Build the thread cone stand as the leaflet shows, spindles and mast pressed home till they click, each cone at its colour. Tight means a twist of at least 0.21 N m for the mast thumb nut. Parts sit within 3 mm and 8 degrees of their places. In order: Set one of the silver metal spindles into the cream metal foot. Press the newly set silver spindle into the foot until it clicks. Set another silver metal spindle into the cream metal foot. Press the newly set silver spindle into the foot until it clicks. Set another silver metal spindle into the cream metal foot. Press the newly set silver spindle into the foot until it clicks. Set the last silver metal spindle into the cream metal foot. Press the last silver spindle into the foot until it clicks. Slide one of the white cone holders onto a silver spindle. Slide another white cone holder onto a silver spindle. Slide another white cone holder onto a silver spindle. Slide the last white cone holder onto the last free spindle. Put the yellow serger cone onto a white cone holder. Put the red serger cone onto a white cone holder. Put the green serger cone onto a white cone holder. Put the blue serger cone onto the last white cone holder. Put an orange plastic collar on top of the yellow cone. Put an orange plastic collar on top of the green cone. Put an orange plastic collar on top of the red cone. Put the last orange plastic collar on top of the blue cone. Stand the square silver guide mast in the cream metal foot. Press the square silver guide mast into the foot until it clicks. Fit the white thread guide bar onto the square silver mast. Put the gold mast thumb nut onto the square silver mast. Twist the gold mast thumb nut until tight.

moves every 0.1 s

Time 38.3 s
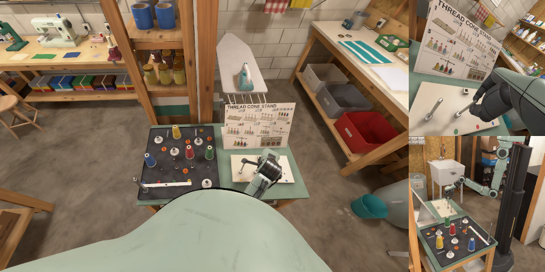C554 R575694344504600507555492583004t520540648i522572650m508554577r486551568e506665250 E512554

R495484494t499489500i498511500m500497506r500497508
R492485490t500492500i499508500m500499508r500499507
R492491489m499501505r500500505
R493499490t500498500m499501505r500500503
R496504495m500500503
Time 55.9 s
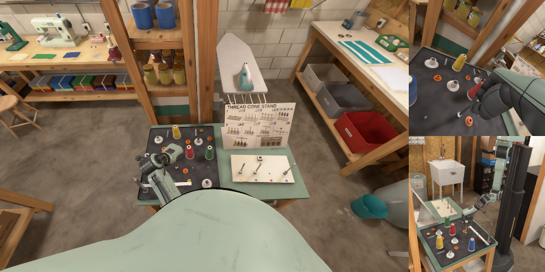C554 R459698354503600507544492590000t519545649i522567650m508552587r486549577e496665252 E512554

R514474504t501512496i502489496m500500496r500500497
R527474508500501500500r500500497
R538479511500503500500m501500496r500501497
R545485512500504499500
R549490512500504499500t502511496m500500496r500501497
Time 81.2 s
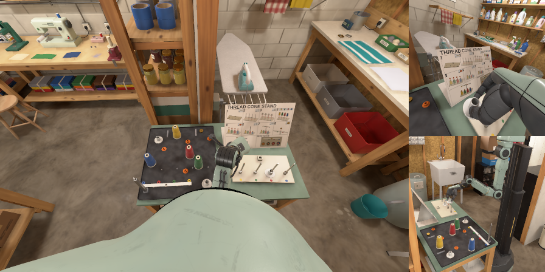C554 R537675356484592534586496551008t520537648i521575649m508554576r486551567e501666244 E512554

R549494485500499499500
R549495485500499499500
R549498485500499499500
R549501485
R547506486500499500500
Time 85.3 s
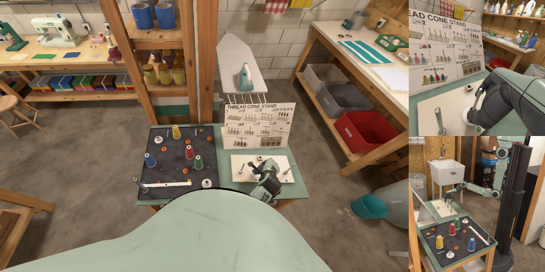C554 R575707344480592533581497559024t520527648i520586650m508552582r486550572e502666245 E512554

R484451507500498501500t499496500m500500507r500499506
R477453510m500501504r500498505
R469460513499497500500r500499504
R462468516499496500500
R457476518500495501500m500500501
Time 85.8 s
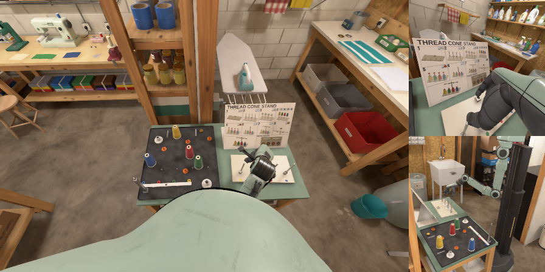C554 R561684350479593531578497562030t519523648i520589650m508552589r486549579e503666247 E512554

R453484519500494501500
R451491520500494501500
R451496521501494501500
R451500521501494501500
R451504520500493501500
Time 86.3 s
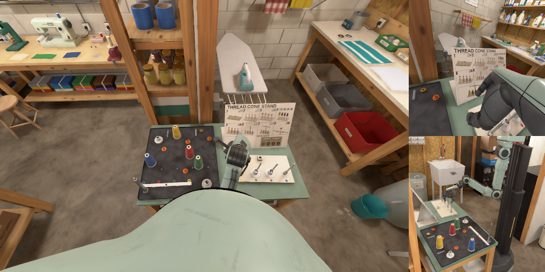C554 R532679362476593529571497570030t519522648i520589650m508552590r486549579e502666247 E512554

R451507520500493500500
R451509520501493500500
R452510520501493501500
R453512520501494501500
R453514520500494501500
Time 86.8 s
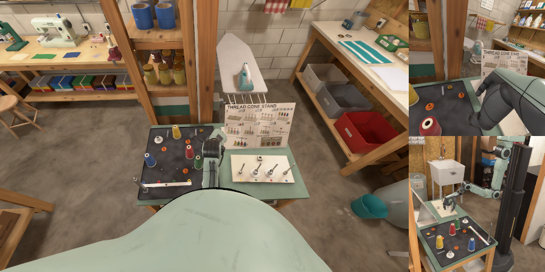C554 R507684372473593526563496578030t519522648i520589650m508552590r486549579e502665251 E512554

R452515519500493501500
R453515519501493500500
R453515520501494500500
R453515520500494501500
R453515520500493501500
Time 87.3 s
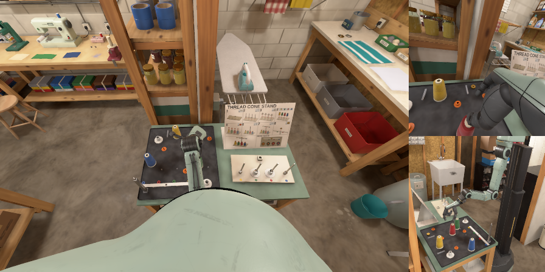C554 R478693384470593522552496585030t519522648i520589650m508552590r486549579e499664260 E512554

R453516520501494500500
R453516519501494500500
R453515519501494501500
R453515520501494501500
R453515520500495500500
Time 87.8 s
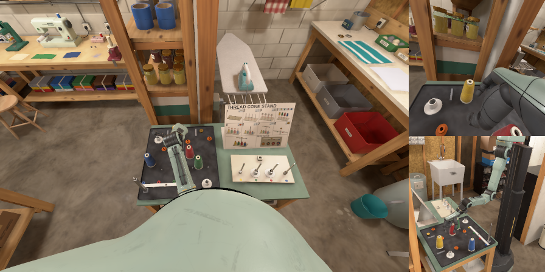C554 R452702395468593519542495591030t519522648i520589650m508552590r486549579e492661273 E512554

R454515520500495500500
R453515520501495501500
R454515519501495501500
R459513517500496500500
R465511515500497500500
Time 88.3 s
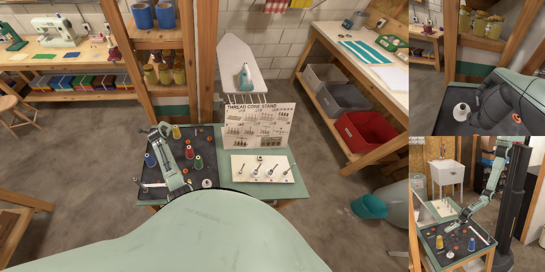C554 R427710405467593516534496594030t519523648i520589650m508552590r486549579e480654288 E512554

R480506509
hold
R501500500
hold
R501502501t500501500
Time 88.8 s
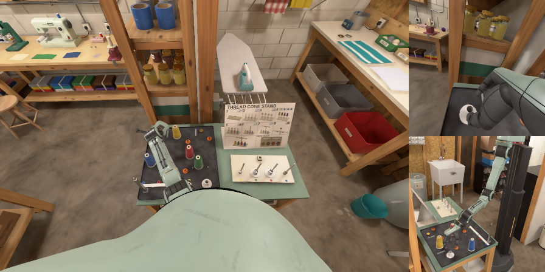C554 R424711407466593517533495594029t519523648i520589650m508552590r486549579e477651292 E512554

R499511502t500505500i499496500
R496519503t500508500i500493500
R496520503t500510500i500490500
R498518501t500510500i501489500
R500514500t500509500i501489500
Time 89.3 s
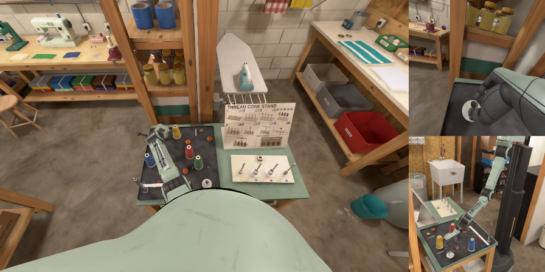C554 R423721408466593516533496594011t519535648i521578650m508552590r486549579e475649294 E512554

R500509500t500499500i500499500
R500505500t501502499i501497499m500500499r500500499
R500504500t501509497i501491497m500500496r500500496
Rt501513497i502487496
Rt501512497m500500496r500500497
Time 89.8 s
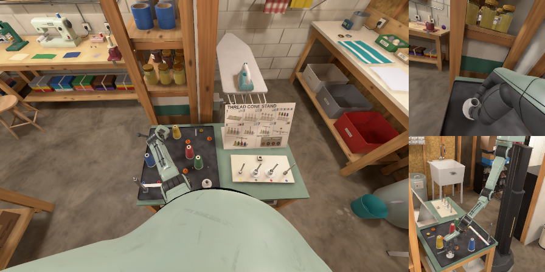C554 R423722408466593517533495594009t520536648i521575649m508552586r486549576e474648296 E512554

Rt501513497i502488497m500500496r500500497
Ri502487497m500500496r500500497
R501499500m500500496r500501497
R503490499i502487496m500500496r500501497
R506479498
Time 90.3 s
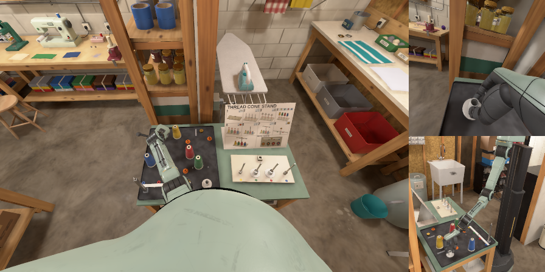C554 R424719407466593517533495594008t520536648i521574650m508553580r486550571e475649294 E512554

R516473495500501500500m500500497r500501497
R526471491
R535473488500501500500m500501497r500501498
R542475487500502500500
R546479486500502500500
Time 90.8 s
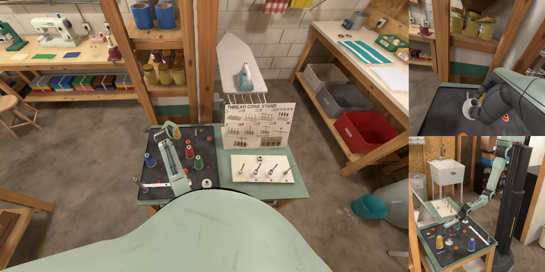C554 R441705402467593518536495593009t520536648i521574650m508554576r486551568e485656283 E512554

R548481485500502500500
R549483485500503500500
R549484485499503500500
R549485484499502500500
R550487484500503500500
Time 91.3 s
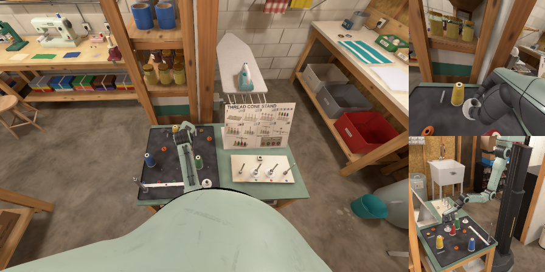C554 R468695393467592520541495591009t520536648i521574650m508554576r486551568e495662271 E512554

R551488484500503500500
R551488484499503500500
R550489484499503499500
R550489485500503499500
R550490485500504500500
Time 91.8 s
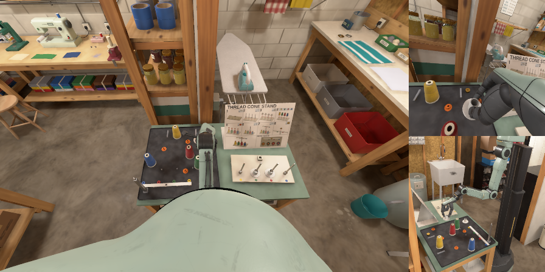C554 R496689384468592522546495589009t520536648i521574650m508554576r486551568e501664261 E512554

R551490484499504500500
R551490484499503499500
R550491484500503499500
R550492484500504499500
R551492484499504500500
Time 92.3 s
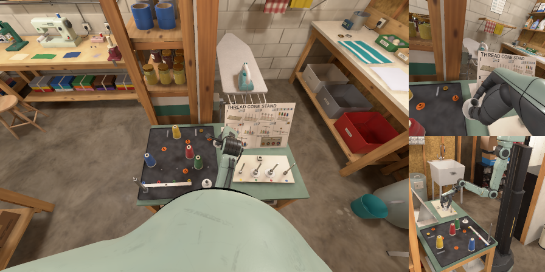C554 R523684374470592524552495585009t520536648i521574650m508554576r486551568e505665256 E512554

R551491484500503500500
R551491485500503499500
R551492484499504499500
R550492484499504499500
R550493484500503499500
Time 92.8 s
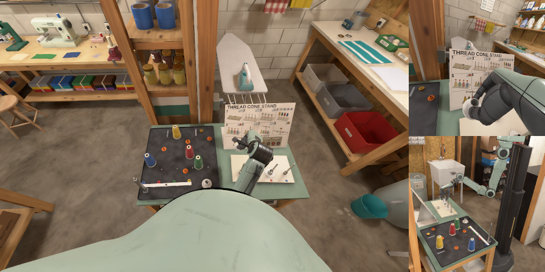C554 R549679366471592525556495582009t520536648i521574650m508554576r486551568e510664258 E512554

R550493484500503500500
R551494484499504500500
R551494484499504499500
R551495484500503499500
R550496484500503500500
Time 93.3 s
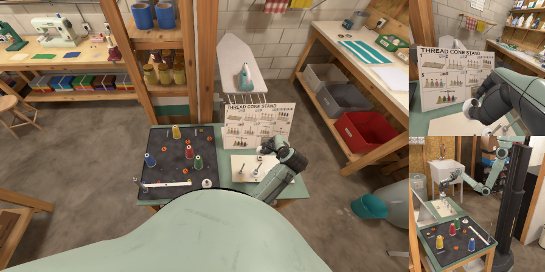C554 R580676356473592527561495579009t520536648i521574650m508554576r486551568e520662262 E512554

R550496484499503500500
R551497484499503499500
R551499484500503499500
R551502484500503499500
R548506484500503499500
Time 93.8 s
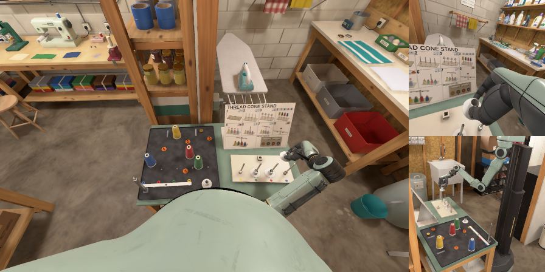C554 R608676347474592528565495576009t520536648i521574650m508554576r486551568e535658265 E512554

R543511486
R531515490500502499500
R518519494
R508514497
hold
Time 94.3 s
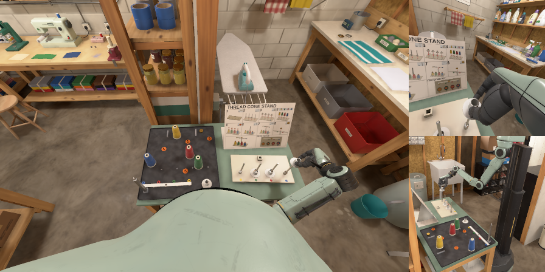C554 R620683343475592529567495574009t520536648i521574650m508554576r486551568e543655264 E512554

hold
hold
hold
R500514501499500502500
R500530501498500503500
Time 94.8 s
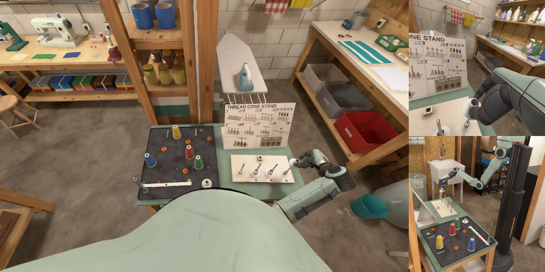C554 R620688343473592528567497574009t520536648i521574650m508554576r486551568e543655265 E512554

R500541501
R500546500
R499545500
R500539500
R500531500
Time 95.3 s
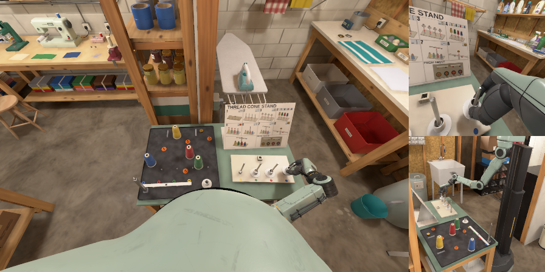C554 R620711343472592527567498574009t520536648i521574650m508554576r486551568e542655264 E512554

R500523499t502514496i501489496r500501499
R500518499
R500515500
R500510500
R500505500
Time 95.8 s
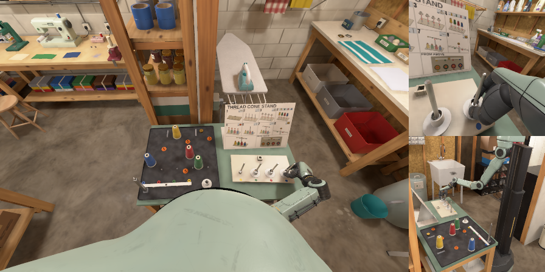C554 R620719343473592527567498574009t520536648i521574649m508554576r486552567e542655265 E512554

R500502500
hold
hold
R499500500500501500500t501510498i501491498
R499500500500502501500t500503499i500497499
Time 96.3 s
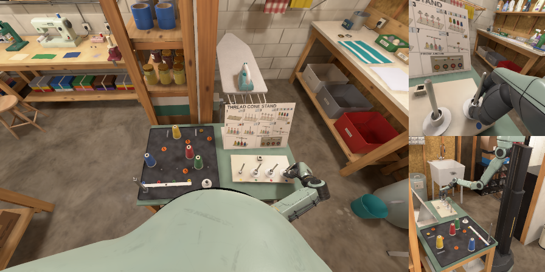C554 R620719343473592528567498574009t520536648i521575649m508554576r486552567e542655264 E512554

R500500500500502500500t500499500i500501500
R500499501500502500500
R500498500500503500500t500499500
R500495500i500501500
R499484500500501500500t500497500i499503500
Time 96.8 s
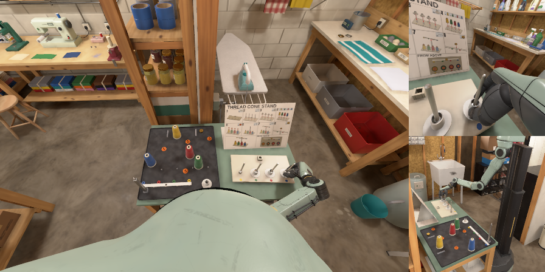C554 R620718343474592529570498571012t520534648i521576650m508554576r486552567e540656264 E512554

R499472500t500493500i499508500m500499503r500498504
R495461501500501500500t500490500i499511500m500499505r500497507
R490454502t500492500i499509500m500500507r500497508
R482452504500502500500m500500507r500499507
R474455505500504501500i500502500m500500507r500499505
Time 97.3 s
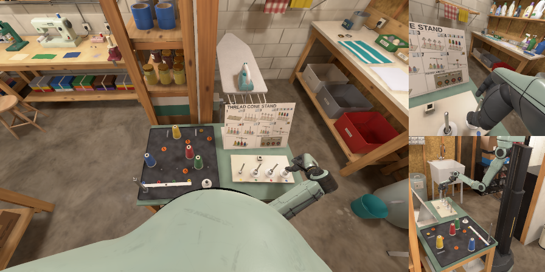C554 R614694344476592530573497568028t519524648i519589650m508553584r486549577e535658263 E512554

R466463506500506501500m500500506r500500503
R458470507500507501500r500500502
R452478506500508501500
R449486505500509500500
R447493504500510500500
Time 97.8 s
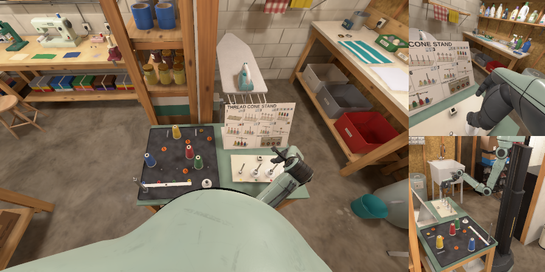C554 R593682347481592533582497557029t519523648i520589650m508553589r486549579e519663258 E512554

R446498502500511501500
R446502499500511501500
R447505498500511500500
R451507497500510500500
R454508495500510501500
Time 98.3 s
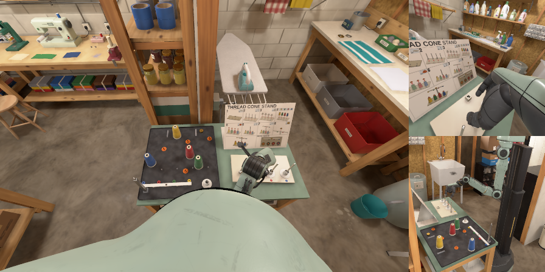C554 R562683347490593537593496536029t519523648i520589650m508553589r486549579e501666244 E512554

R456509493500510501500
R458509492500509501500
R460509492500509501500
R461509491500509501500
R461509490500508500500
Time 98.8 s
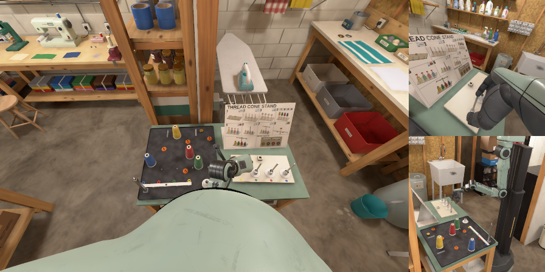C554 R539687342498592538598495517029t519523648i520589650m508553589r486549579e499665231 E512554

R461509489499508500500
R461510487499508501500
R462512486499508501500
R461514485499507501500
R460517484499507502500
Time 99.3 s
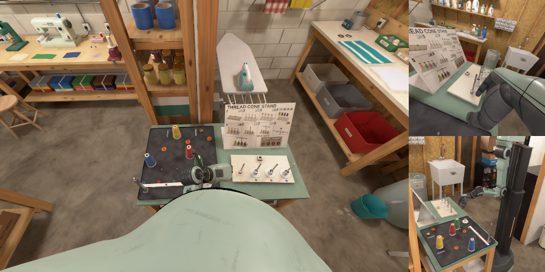C554 R520692335504592539600494503029t519523648i520589650m508553589r486549579e505664227 E512554

R462524483499507502500
R464531482498506501500
R472536486498504501500
R483537492498503502500
R492526496
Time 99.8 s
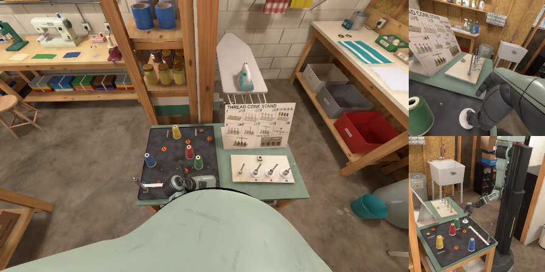C554 R504710327508592538599494492029t519523648i520589650m508553589r486549579e510664229 E512554

hold
R500502499
hold
R500500500
hold
hold
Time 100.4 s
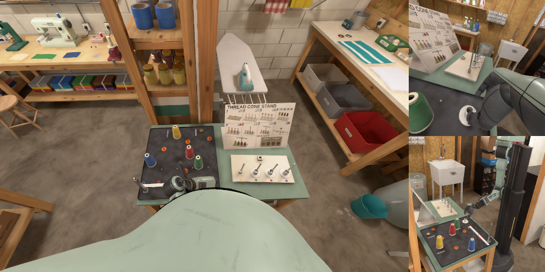C554 R504711327507593537600495492029t519523648i520589650m508553589r486549579e510664229 E512554

R499500501
hold
hold
R500510502
R500520504t500504500i500496500
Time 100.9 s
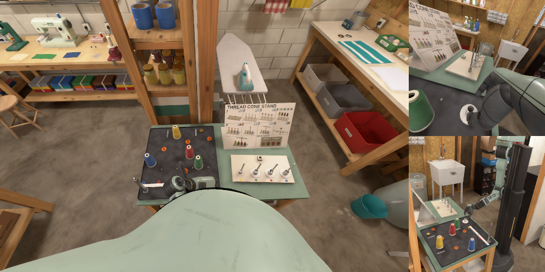C554 R503713328507593537600495492029t519523648i520589650m508553589r486549579e510664230 E512554

R500521504t500507500i500493500
R500518502t500510500i501490500
R500514501t500510500i501490500
R500509500t500509500i501489500
R500505500t500502500i500499500
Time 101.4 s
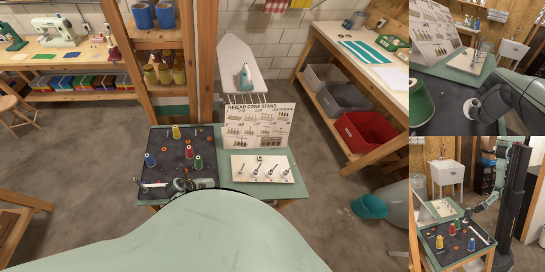C554 R503722329507593537600495492010t520536648i521577650m508553589r486549579e509664231 E512554

Rt500502499i500497499r500500499
R500502500t501507498i502491497m500500496r500500497
Rt501512497i502486496r500500496
Rt501512497m500500496
Rt501513497m500500496r500500497
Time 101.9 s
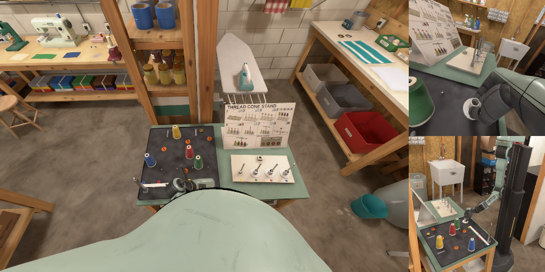C554 R503723329507593537600496492009t520536648i521574649m508553585r486549575e509664231 E512554

R501498500i502488497m500500496r500500497
R502490500m500500496r500500497
R504480501i502487496m500500496r500501497
R511472504500501500500
R519467506501503499500m500500497r500501497
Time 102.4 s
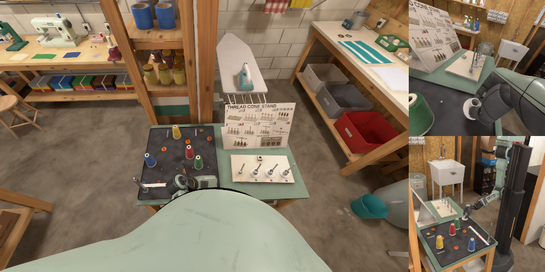C554 R506715330507593537600496492009t520537648i521575650m509553579r486549571e509664230 E512554

R526465508501504499500
R531465511500505500500m500501498r500501497
R535467512500506500500
R536468512500506499500
R537469512500506499500
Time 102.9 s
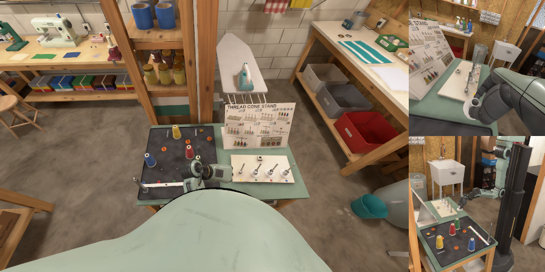C554 R523696335510593536598496482009t520536648i521574649m509554576r486551568e504665233 E512554

R538470512500507499500
R539471513500508498500
R539473514500507498500
R539479513501506499500
R536487512501506499500
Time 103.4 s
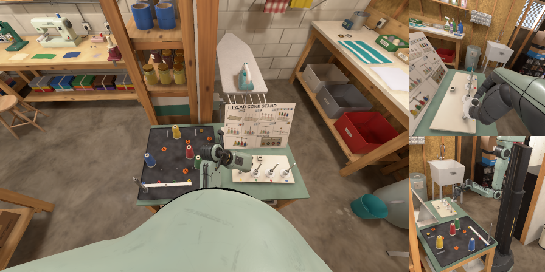C554 R547680342515593535595496470009t520536648i521574649m509554576r486551568e502665248 E512554

R526500509500504499500
R515511506500502499500
R506510503
hold
hold
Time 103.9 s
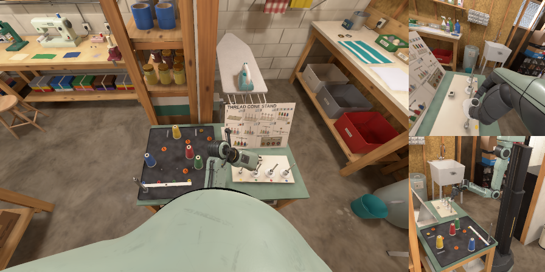C554 R553683344516593534594495467009t520536648i521574649m509554576r486551568e502665252 E512554

R500514500501500501500
R501530501501500503500
R501541500
R500545500
R499544500501500500500
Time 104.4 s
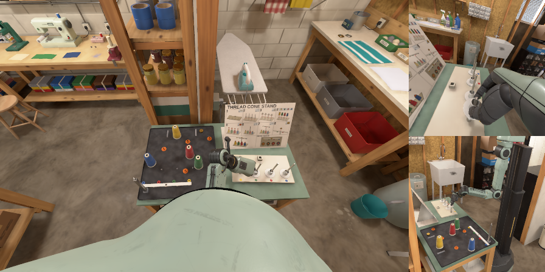C554 R553702344514593535594498467009t520536648i521574649m509554576r486551568e502665247 E512554

R499540500
R500531500
R500523500
R500518500
R499515499
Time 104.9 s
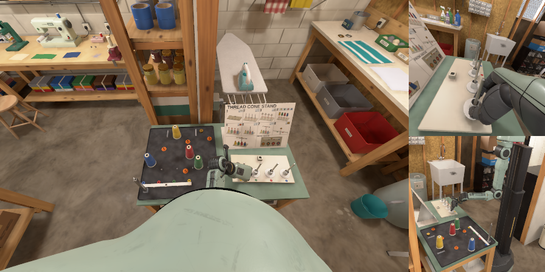C554 R553717344514592535594498467009t520536648i521574649m509554576r486551568e501666245 E512554

R499510499
R500506500
hold
hold
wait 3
R500500499t502514496i502488497r500501500
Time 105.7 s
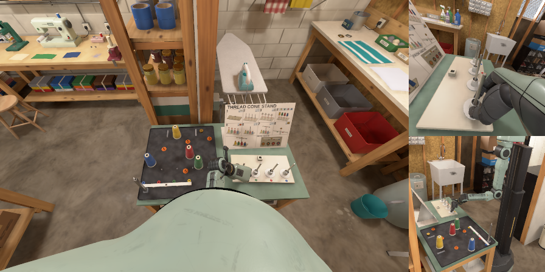C554 R553719344514592536594498467009t520536648i521574649m509554576r486551568e501666245 E512554

hold
hold
hold
R500500500500499500500t501510497i501491497
R500500500500498500500t500503499i500497499
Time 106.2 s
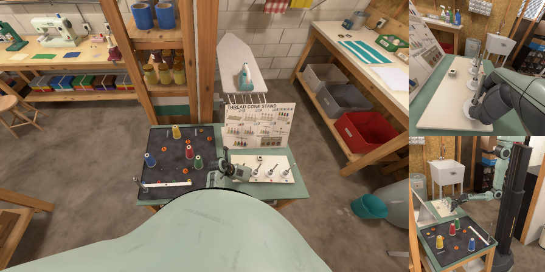C554 R553719344514592536595498467009t520537648i521575650m509554576r486552568e501666245 E512554

R501499499500498500500t500499500i500501500
R501499499500498500500
R500498500500498500500t500499500i500501500
R500495500500498500500i500501500
R500484500t500498500i500503500
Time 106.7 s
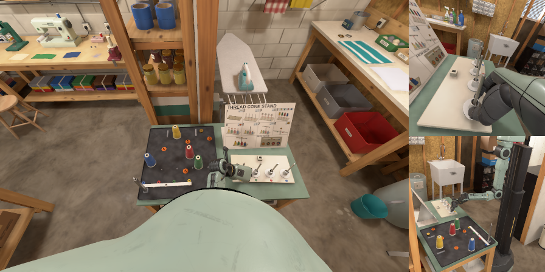C554 R553718344512592536596498471013t520534648i521577650m509554576r486552568e501666243 E512554

R499471501500499500500t500494500i499507500m500499503r500499503
R497459505t500490500i499510500m500500507r500499506
R494453510499498500500t500489500i499511500m499500507r500499506
R489454518498496500500t500488500i499511500m499500507r500499507
R483459526497493500500t500489500i500510500m500499506r500499506
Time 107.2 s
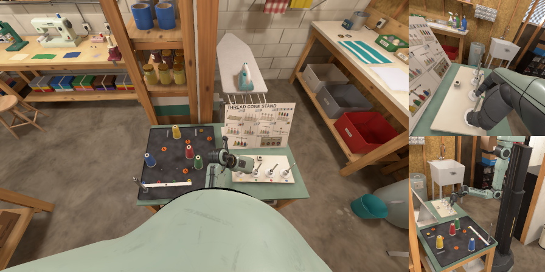C554 R550696349511593536597498475032t519521648i520591650m508554584r486550575e502665249 E512554

R477468533496491501500t500493500i500507500m500499505r500498505
R472478538496489501500
R468489540496488500500
R466496540496486500500
R464500539495485500500
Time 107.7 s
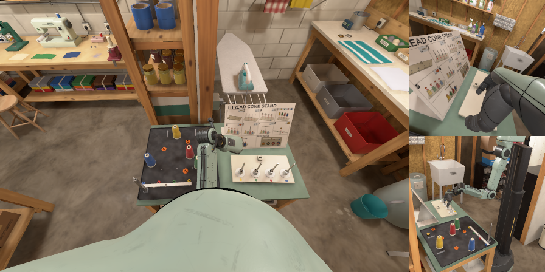C554 R536686366505595530600497493042t519515648i520597650m508553589r486548580e501663267 E512554

R462503538495485500500
R461504537496484500500
R460504535496484499500
R458504533495484499500
R457504532495484499500
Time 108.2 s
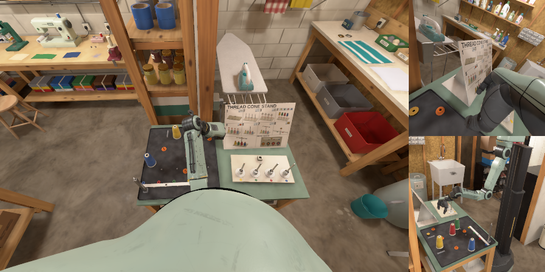C554 R515688387499598521597496523042t519514648i520597650m508553589r486548580e496658283 E512554

R456504530496484498500
R455504528496484498500
R453504526496484498500
R452503524497485498500
R451504522497485498500
